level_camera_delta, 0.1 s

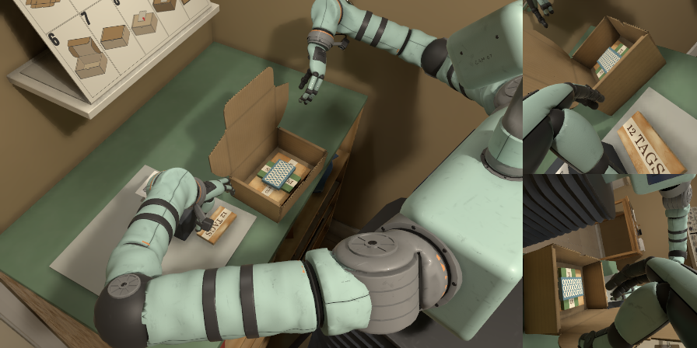R 127 696 838, -41 89 -18, 4 -18 -98, 57, tips 13 5 104, 18 74 105, 3 74 105. L -80 799 545, 1 100 1, -54 2 -84, 81, tips 12 21 98, 18 -99 98, 3 -100 99. Base. Camera 1695, 2 77 63, 100 -3 0

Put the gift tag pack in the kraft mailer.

R500500500500500500501t500500500i500500500m500500500 L502529502500500500500t498503498i500497498m500497498 B500500500
